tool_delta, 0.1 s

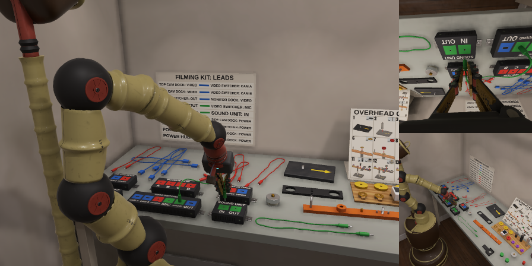R 64 568 1050, 15 87 47, -96 0 29, 10. Base. Camera 1489, -1 33 94, 100 4 0

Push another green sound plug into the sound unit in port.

R517500497499506499491
